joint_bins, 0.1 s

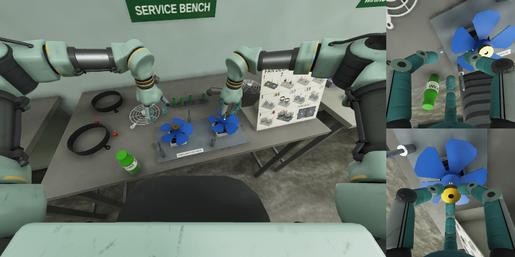R joints 106 28 -115 91 -101 86 -117, 541 -155 145, 0 0 -100, 86 -51 0, 26, tips 0 -21 145, 18 10 146, -19 11 146. L joints 105 35 -106 102 -109 97 -33, 499 164 175, 0 0 -100, 36 -93 0, 48, tips 0 32 146, 28 -16 146, -28 -16 147. Torso joints 474. Base. Head 0 52. Camera 103 0 583, 62 0 -79, 0 -100 0

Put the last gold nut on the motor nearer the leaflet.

127 128 128 127 128 128 128 20 128 128 128 128 128 128 128 128 128 128 128 128 128 128 128 128 87 128 128 128 128 128 128 128 128 128 128 128 128 128 128 128
